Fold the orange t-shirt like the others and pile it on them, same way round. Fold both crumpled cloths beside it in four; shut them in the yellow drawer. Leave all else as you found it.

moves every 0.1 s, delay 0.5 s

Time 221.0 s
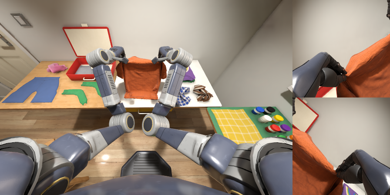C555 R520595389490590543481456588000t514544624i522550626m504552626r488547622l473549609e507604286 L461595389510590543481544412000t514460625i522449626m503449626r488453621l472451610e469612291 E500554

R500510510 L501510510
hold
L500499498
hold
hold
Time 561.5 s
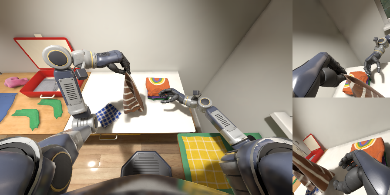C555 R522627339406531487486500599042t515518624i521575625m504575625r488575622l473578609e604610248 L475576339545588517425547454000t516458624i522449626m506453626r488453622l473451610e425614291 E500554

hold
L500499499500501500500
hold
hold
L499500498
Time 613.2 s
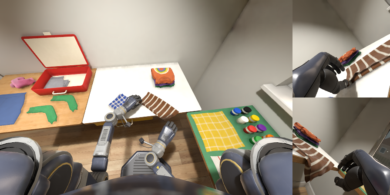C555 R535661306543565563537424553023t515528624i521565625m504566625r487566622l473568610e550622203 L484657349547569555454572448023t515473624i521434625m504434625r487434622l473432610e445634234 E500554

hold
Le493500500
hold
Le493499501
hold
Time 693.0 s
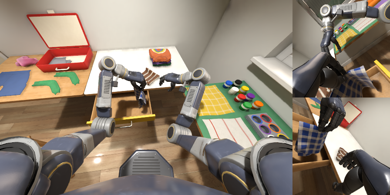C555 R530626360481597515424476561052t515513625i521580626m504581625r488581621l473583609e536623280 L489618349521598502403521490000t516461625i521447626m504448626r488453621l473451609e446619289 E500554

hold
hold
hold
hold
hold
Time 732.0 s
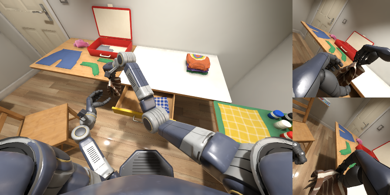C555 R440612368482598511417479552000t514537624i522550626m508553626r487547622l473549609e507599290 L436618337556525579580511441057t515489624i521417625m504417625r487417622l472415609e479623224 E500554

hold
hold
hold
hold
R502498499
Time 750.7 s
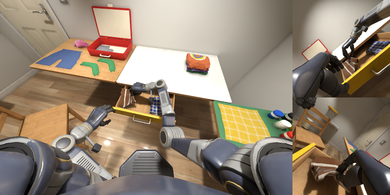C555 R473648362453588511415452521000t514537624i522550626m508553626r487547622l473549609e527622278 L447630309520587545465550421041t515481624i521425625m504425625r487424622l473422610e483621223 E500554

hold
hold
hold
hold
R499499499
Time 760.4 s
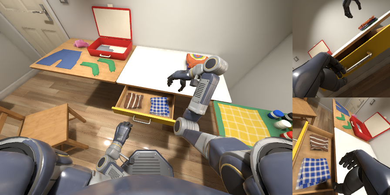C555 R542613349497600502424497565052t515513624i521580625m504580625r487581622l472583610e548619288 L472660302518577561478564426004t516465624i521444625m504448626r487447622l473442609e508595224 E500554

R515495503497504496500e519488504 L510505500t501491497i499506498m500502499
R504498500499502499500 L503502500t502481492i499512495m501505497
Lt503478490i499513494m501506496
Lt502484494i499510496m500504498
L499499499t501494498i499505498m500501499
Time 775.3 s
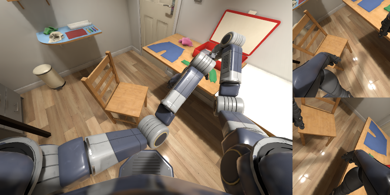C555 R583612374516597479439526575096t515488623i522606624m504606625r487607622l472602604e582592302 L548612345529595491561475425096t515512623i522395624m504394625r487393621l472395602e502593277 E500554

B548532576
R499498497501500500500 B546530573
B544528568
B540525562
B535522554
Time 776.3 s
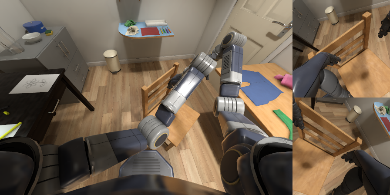C555 R584612373516597480439526575096t515488623i522606624m504606625r487607622l472602604e584593300 L548612344529595491561474425096t515512623i522395624m504394625r487393621l472395602e503593275 E500554

hold
hold
hold
hold
hold
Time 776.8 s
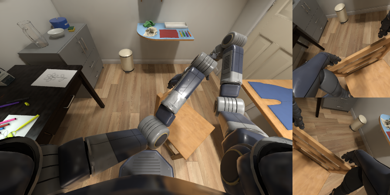C555 R584612373516596480439526575096t515488623i522606624m504606625r487607622l472602604e584593300 L549612344529595491561474425096t515512623i522395624m504394625r487393621l472395602e504593275 E500554

hold
hold
hold
hold
hold
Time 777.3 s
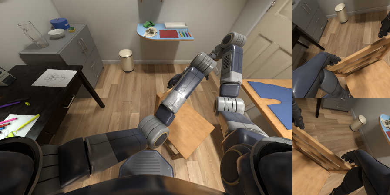C555 R584612374516597480439526575096t515488623i522606624m504606625r487607622l472602604e583593301 L548612344529595491561474425096t515512623i522395624m504394625r487393621l472395602e503593276 E500554

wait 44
R493504504500501500500 L492505506500501500500e498502501
R488510509500502500500 L485511513500502500500e497504501
R487514509500502500500 L485514513500502500500e496506501
R491515506500503500500 L489514509500502500500
R495515503 L494515504500502500500
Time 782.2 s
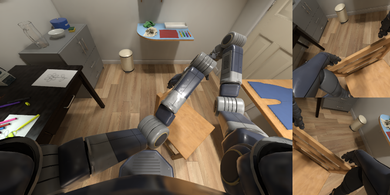C555 R584612374516597480439526575096t515488623i522606624m504606625r487607622l472602604e583593301 L548612344529595491561474425096t515512623i522395624m504394625r487393621l472395602e503593276 E500554

R498515500 L498515500
R499516499 L499516499
R499517498 L499517499
R499518499 L499518499
R500519499 L499519499
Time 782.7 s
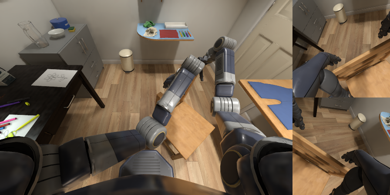C555 R579619377515597479442526577096t515488623i522606624m504606625r487607622l472602604e581594301 L543619350529595490558474423096t515512623i522395624m504394625r487393621l472395602e501595276 E500554

R500519499 L499520499
R499520499 L499519499
R499521499 L499520499
R499520499 L499520499
R499512498l500502499 L499512499
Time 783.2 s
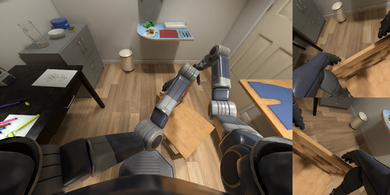C555 R579629378515597479442526577096t515488623i522606624m504606625r487607622l472602604e579598299 L543629350528595490558474423096t515512623i522395624m504394625r487393621l472395602e499599275 E500554

R499504498l500503499
Rl500503498 L500501497
Ll500501501
R500499498l499502499
Rt500505501i499491501m500495500r500495500l499500500 Lt500491501i499507501m500505500r500506500
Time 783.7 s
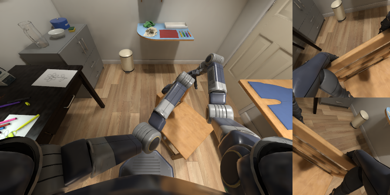C555 R579640378515597479442526577096t515488623i522606624m504606625r487607622l472602603e578602297 L542639350528595490558474423096t515512623i522395624m504394625r487393621l472395602e497603273 E500554

R500499499l499499501 L500500498
R499500500t500505501i500492501m500495500l500499500 Lt500492501i500507501r500506500
R498500500t500507500i500495500m500495500r500496500l500501500 L500501499t500494500i500505500m500505500r500506500
R498499500t500506500i500495500m500495500r500496500 L499501499t499494500i500504500r500506500
R498499501t500505500i500495500m500495500r500496500 L499500499i500504500m500505500r500506500
R498499501t500506500i500501500m500495500r500496500 L499500499t500494500i500504500m500505500r500506500
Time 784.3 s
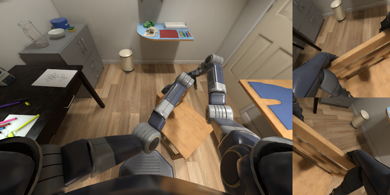C555 R579640378515597479442526577096t515489623i521604625m504605625r487606622l472605602e578603297 L542640350528595489558474423096t515511623i521396625m504395625r487394621l472396602e497604273 E500554

Rt500506500m500495500r500496500 L498500500t500494500i500504500m500505500r500506500
R498499500t500506500m500495500r500496500 Lt500494500i500504500m500505500r500506500
R498499501t500506500m500495500r500496500 L498499500t500495500i500504500m500505500r500506500
R498499501t500506500m500495500r500495500 L498499500t500495500i500499500m500505500r500501500
R498499500t500505500m500495500r500495500 L498499500t500496500i500499500m500505500
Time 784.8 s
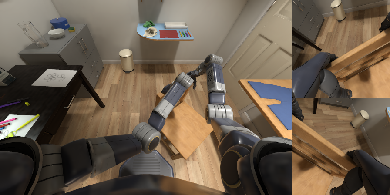C555 R579641378515597479442526577082t515499624i521594625m504597625r487599622l472605602e578603297 L542640351528595489558474423079t515498624i521406626m504403625r487404621l472396603e497604273 E500554

R498499499t500505500m500501500r500495500 L498499500t500496500m500505500
R498499500t500504500r500495500 L498499501t500497500m501500500
R498499500t500504500r500495500 Lt500497500m500499500
R498500500t500503500r500495500 L499499500t500497500
R498500500t500503500r500495500 L498500500t500497500
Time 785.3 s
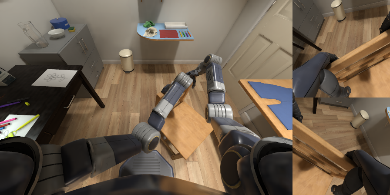C555 R578641379515597479442526577072t515506624i521595625m504590625r487593622l472605602e577602298 L541640351529595490558474423066t515491624i521411626m504410625r487411621l472397603e496604274 E500554

R498499500t500503500r500501500 L498500501
R498499500 L498500501t500498500
Rt500502500r500502500 L498499500t500498500
R498500500t500502500 L498499500t500498500
R498500501t500497500i500499500r500502500 L498499500t500496499i500503500m500502499r500502500l500501500
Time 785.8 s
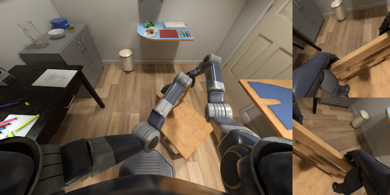C555 R577641380515597479442526577065t515513624i521595625m504591625r487585622l472605602e577602298 L541641352529595490558474423060t515486624i521409626m504411625r487411621l472397603e496604274 E500554

Rt500505500i500495501m500498500r500501500 L498499501t500502500i500501500m500502500l500502501
R498499500t500499500i500498500r500498500l500499501 L498500501t500499500i500504500m500505500r500506500l500504502
R498499500t500502500i500495500m500495500r500495500l500496502 L498500500t500499501i500504500m500505501r500506500l499505503
R498499500t500501500m500495500 L497500500t500498500i500504500m500505500r500505500l499505502
R498499500i500496500m500495500r500495500l500496502 Li500504500m500505500r500505500l500505502
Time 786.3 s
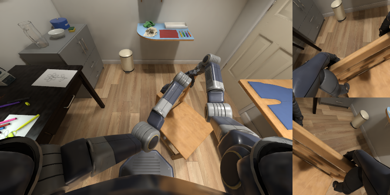C555 R577641380515597479442526577062t515516624i521595625m504591625r487586622l472605602e577601299 L540641353529595490558474423057t515483624i521409626m504411626r487411621l472397603e496604274 E500554

R498499501i500495500m500495500r500495500l500495503 L498499501t500498500i500505500m500506500r500505500l500502501
Rt500501500i500495500m500495500r500495500l500494503 L498499501m500505500r500505500l500508502
R498499500t500501500i500496500m500495500r500495500 Li500505500m500505500r500505500l500509501
R498500500t500502500i500495500m500495500r500495500 L498500500t500498500i500505500m500505500r500505500
Rt500497500i500495500m500495500r500495500l500495501 Lt500497500i500505500m500505500r500505500l500505500
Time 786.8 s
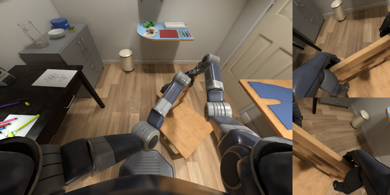C555 R576642381515597479442526577057t515517624i521591625m504587625r487583622l472602604e576601299 L540641353529595490558474423051t515481624i521414626m504417626r488417621l473404606e496604275 E500554

Ri500495500m500495500r500495500l500495501 Li500505500m500505500r500504500l500506500
Ri500495500m500495500r500495500l500496500 Lt500497500i500505500m500501500r500504500l500506500
Ri500495500m500495500r500500499l499500499 Lt500497500i500506500r500504500l500505500
Ri500495500m500495500r500501499l499502498 Lt500496500i500506500r500499500l500506500
Ri500495500m500499500l499503498 Lt500496500i500506500l500506500
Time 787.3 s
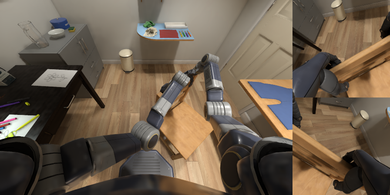C555 R576642382515597479442526577047t515519624i521584625m504579625r488575622l473591609e576600300 L539641354529595490558474423040t515479624i521421626m504425626r488425621l473416609e496604275 E500554

Ri500495500m500500499 Lt500496500i500501500l500505500
Ri500495500m500500499l500498499 L500499498t500496500l500505500
Rt500509499i500495499m500496499l500491500 Lt500496500l500505500
Rt501523495i500488497m500492498r500498500l500484500 Lt500496500l500505500
Rt503535489i500481495m500488497r500496500 Lt500496500l500505500
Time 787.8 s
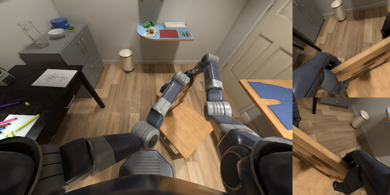C555 R576642382515597479442526577043t515516624i521576625m504573626r487573621l473584611e576600300 L539641354529595490558474423031t515474625i521428626m504427626r488428622l473424609e496604275 E500554

Rt503531489i499481495m500489497 Lt500496500l500499500
Rt502521492i499479494m501486497r500496499l500496500 Lt500496500
Ri499479493m501486496r500496499l500494500 Lt500496500
R501498496500500499500i500477493m501484496l500494500 Lt499496500
Rt502516492l500495500 Lt499496500
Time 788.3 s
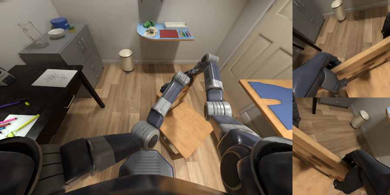C555 R576642382515597479442526577033t515524623i521572625m504572625r487573621l472576609e576600300 L539641354529595490558474423026t515468625i521428626m504427626r488427621l473431609e496603275 E500554

Rt502517491r500498500l501498500 Lt500496500
Rt502518491l501498500 Lt500496500
Ri499480493m500487495 Lt501493497i500507499m500503499r500501500
R500500494r500498500 Lt502481491i500514497m500507498r500502500l500501500
Lt504470483i499521494m500510497r500504499l500502500
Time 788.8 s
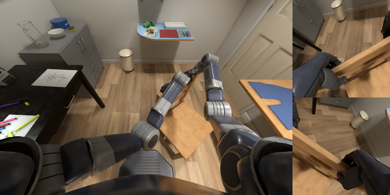C555 R576642382515597480442525577011t516542620i521567625m504568625r487568621l472565609e576600299 L539641354529595490558474423020t515463625i521428626m504427626r488427621l473430609e496603275 E500554

Lt504470482i499521493m500510497r500505499
Lt504471483i499522493l500502500 B497501494
B492502483
R501503491r501496499l500497499 Ll500502500 B489503476
Rt503519491i499478493m501486496 Lt503475485i499518494m501505498r500503500 B492502481
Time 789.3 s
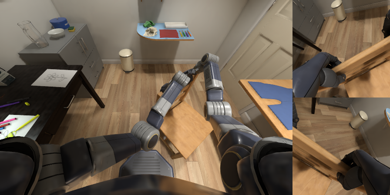C555 R576641383515597481442525578011t516541620i521567625m503567626r487567621l472563609e576600299 L539641354529595490558474423011t516455623i521429626m504428625r488428621l473430609e496604274 E500554

Rt502513495m500496501l501490498 Lt502481489l500504499
Rt502511496i499484495m500495500r500498500l502494499 Lt502482490m500501500r500503500l500504499
Rt502511495i498482494m500495499 Lr500503500
Rt502512494i498480493m501494498 Li500514495m500501500
Ri498478492m501494498r500498500l501497500 Lr500502500l500504500
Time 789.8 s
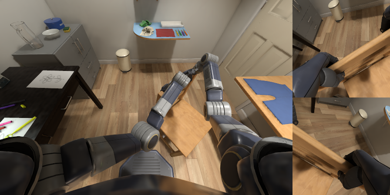C555 R575641382516597481441525577000t516548617i521561623m504557622r487566621l472571610e576600299 L540642353529595489558474423000t516447619i521437624m504438622r488432620l473432609e496604274 E500554

Rt503513493i500477491 Lr500503500
Ri497476490m500494498 Li499515495m500501500
Rr500498500l501496499 Ll500505499
Ri500475489 Lt501482490r500503500
hold
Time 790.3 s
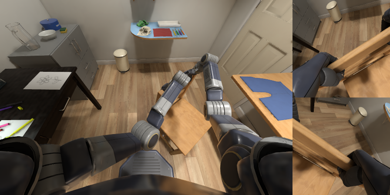C555 R575642382515597479441526577000t516553617i520559625m504551623r488562620l472568609e576600299 L540641354528595489557474422000t516446619i521437624m504439622r488436621l473433609e496603274 E500554

R501497495500500500500i497475489r500498500l501497500 L500497496501500500500t501483490
R504496492501500501500t503512493i499474489l501498500 L503495492i499516495m500502500r500499500
R506494489 L505494490501499500500
R507493486501501500500r500498500 L504494489502499501500t501483491l501504500
R507494486501501500500 L504494489i499517494r500503499
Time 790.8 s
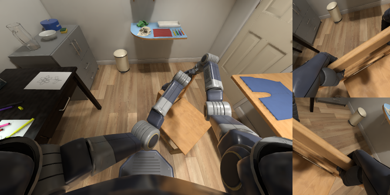C555 R575642382515597480441525577000t516554616i523559625m504549623r488560620l472568609e576600299 L540641354528595489557475422000t517446619i521437624m504440622r488439621l473433609e496603275 E500554

R507494486501501500500 L504494489501499500500m500502499r500503499
R507494487501501500500r500498500 L504494490502499500500i499518494l500505499
R507495487501501501500i498474488 L504494490502499500500
R507495486 L503494490501499500500
R507495486500501500500i498474488r500498499l500497500 L504494489501499500500
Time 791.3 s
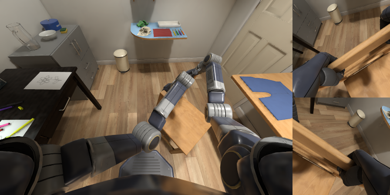C555 R577640380513598483440522577000t516554616i521559626m504549623r488557620l472568609e577602297 L542639351526596491557477421000t516445619i521437624m504440623r488440621l473434609e497603273 E500554

R507495486501501501500 L504494489501499500500
R507495487 L504494489501499500500
R507495487500501500500t503513493i498474488r500499500l501496499 L504494490501499500500
R507495487500501501500 L503493490501499501500t501484491
R507495486500501501500i498473487 L503493490
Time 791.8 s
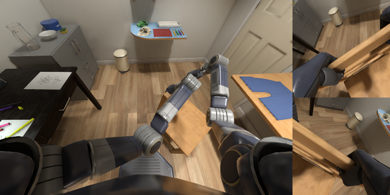C555 R580637376511598486440518578000t516554616i522558625m504549623r488556621l472568609e579606293 L546636347524597494557481420000t516446620i521437624m504441622r488443620l473434609e498603270 E500554

R507495486501501501500l501497500 L504493489501499500500
R507495487l501498500 L503493489502499500500
R506496487500501501500 L503493490
R507496487l501497500 L503493490501498501500t501484492
R507496487500501501500t504513493 L504492490
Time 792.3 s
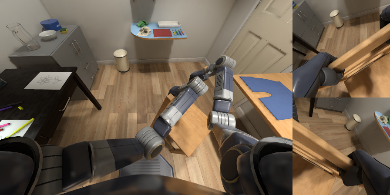C555 R584634371509599489439515578000t516554617i521558625m504549623r488555620l472567609e580608290 L549634342522598497558485420000t516446620i521437624m504441622r488443620l473434609e500603267 E500554

R507496487500501501500i498472487 L504492490501499500500
R507495487500501501500 L503492490501499500500t501484491r500501500l500505499
R507495487500501501500 L503492489502499501500t501483490
R507495487500502501500 L504492489
R505496489 L502492492501499500500t501483491
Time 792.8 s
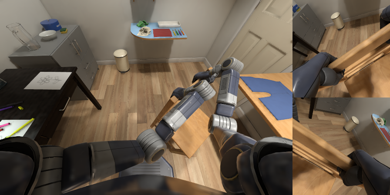C555 R587632367508599492439511578000t516554617i521558625m504549623r488555620l472567609e582611286 L552632337520598500558488419000t516446620i521437624m504441622r488443620l473434609e501603265 E500554

Ll500505499
L497494498t501484491
R500499496498501500500
hold
Lt501484492e500497506
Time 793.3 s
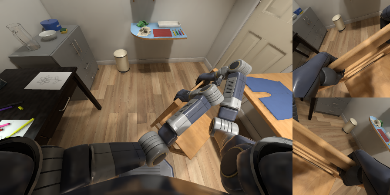C555 R591630362505600495439507579000t516553617i521558625m504549623r488555620l472567610e583613283 L556630333518598502558491419000t516446620i521438624m504441622r488443620l473435609e502602262 E500554

Le498498509
R500500497498501500500 Le497499511
R501500496 L498495499500499500500m500502499
R504498491499501500500i498471486m501497499 L500494494501499500500
R507497487499501501500 L504492489501499500500
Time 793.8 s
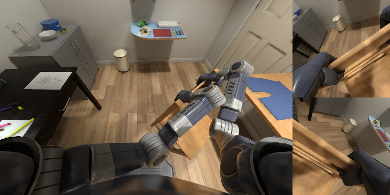C555 R591630361505600495439507579000t516553617i521558626m504549623r488555620l472567610e583613282 L556630332518598503558492419000t516446621i521438624m504441622r487443620l473435609e503602262 E500554

R508496485499501501500 L505491487501498501500
R508495485499501501500 L505491487
R508495486499501501500 L505491488501499500500
R507495487499501501500 L504490489501499500500r501501500
R506494487499501501500 L504490489
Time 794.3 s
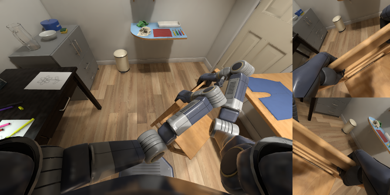C555 R592630360505600496439506579000t516554617i521558626m504549623r488555620l472567610e583613281 L557630331517598504558493419000t516446621i521438624m504441622r488443620l473435609e501602264 E500554

R506493488499501501500 L503489489501498500500
R506493489500501501500 L503488490
R506492490500501501500 L503487491501499500500
R505491491499501501500 L502487492
R504490492499501501500i498470485m500496498 L501486493501499500500t504475484l500502500
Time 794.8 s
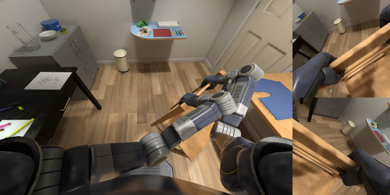C555 R596628355503600499438502579000t516553617i521558626m505549623r488555620l472567610e584615278 L561628325514599507558497419000t516446621i521437624m504441622r488443620l473434609e503601262 E500554

R503488493500501501500 L500485494
R503487493500501501500 L500483495501498499500
R503486494500501501500t503516491i498477491m500494497r500498500l501496499 L500483495502498500500r499500500
R502484495500501501500 L500482495503499500500
R502482495 L501483495r500501500l500503500
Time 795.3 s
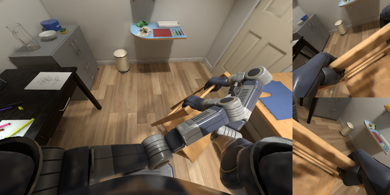C555 R599627350501600502439499579000t516553617i521558626m505549623r488555620l472567610e584616276 L564627321512599509558500419000t516446621i521437624m504441622r488443620l473434609e505599259 E500554

R502481495500501499500r500497499 L501485495503499499500
R502482496501501499500 L502487494503499499500
R502476495 L501483494503499500500r500501500
R502477495499500500500 L500483495
R501482495500500500500 L499486495502500500500
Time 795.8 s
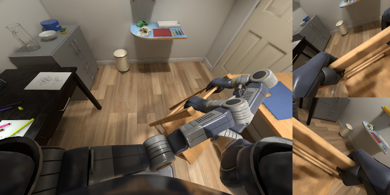C555 R600626347497600503439496579000t517553618i523558626m504548623r488554621l473566609e584617274 L565625318510599510558502419000t515446621i521437625m504441622r488443620l473433609e506597258 E500554

R500488495 L498490495502500500500r500499500
R500487496499500500500 L498489496502499500500
R500486496500500500500 L498488496502499501500
R499486496500500500500 L498489495r500502499
R499487496500500500500 L498490496503499500500
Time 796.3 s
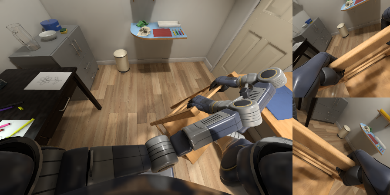C555 R602621346496600506439493579000t517552618i523558626m504547623r488553620l473565609e585615274 L567621317510599513559505419000t516446621i521437625m504441622r488442621l473433610e507594257 E500554

R499487497500501500500 L498490496r500503499
R499488497 L497491497502499500500r500501500
R498489497499500500500
hold
Lr500499500
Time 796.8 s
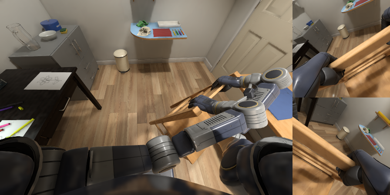C555 R603619345495600508439491579000t517552618i524558626m504547623r488553620l473565609e586615274 L568619315508599515558507419000t516446621i521437625m504441622r488441621l473433610e508593257 E500554

hold
Lr500501500e499497509
Lr500503499e498497514
Le498496514
Lr501500500e498496513
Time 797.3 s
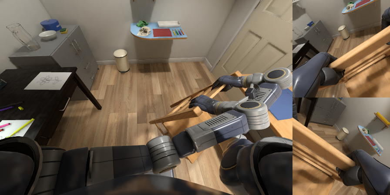C555 R603618344494599509439489579000t517552618i524558626m504547623r488553620l472565609e586615274 L568618315508598516558509419000t516446621i521437625m504441622r488442621l472433610e508593257 E500554

Lr500499500
Le500495506
L497492497r500501500
Lr500502499
hold
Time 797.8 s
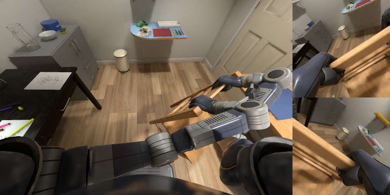C555 R603618344494599509440489579000t517552618i524558626m504547623r488553620l472565609e586615274 L568618315508598516558509419000t515446621i521437625m504441622r487443620l472433610e507593261 E500554

Lr500501500
Lr500501500 B499500499
B496501492
Lr500501500 B491502480
B486504468
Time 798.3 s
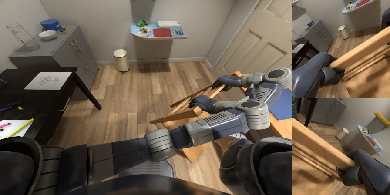C555 R603618344494599509440489579000t517552618i524558626m504547623r488553620l472565609e586615274 L568618315508598516558509419000t515446621i521437625m504441622r488442621l472433610e507593264 E500554

B481505457
Lr501500500 B476507447
B472508438
R499491496 B469509432
Lr500501499 B467510428
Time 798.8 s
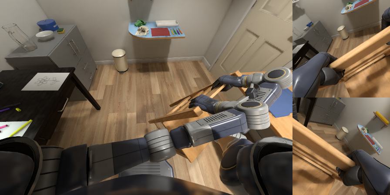C555 R603618344493599509439489579000t517552618i524558626m504547623r488553620l472565609e586615273 L568618315508598516558509419000t516446621i521437625m504441622r488442621l472432610e507593263 E500554

Lr500502499 B466510425
B466510424
B467510426
Lr500502500 B468510429
B470509434
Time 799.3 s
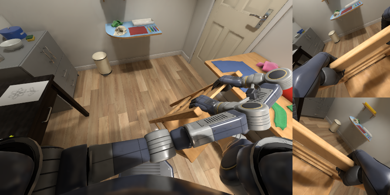C555 R603618344493599509439488579000t517552618i524558626m504547623r488553620l472565609e586615274 L568618315507598517558509419000t516446621i521437625m504441622r488442621l473432610e506593263 E500554

Lr500501500 B474508441
Lr500499500 B478506451
B482505461
Ll500503499 B487503472
Lr500501500 B493502484
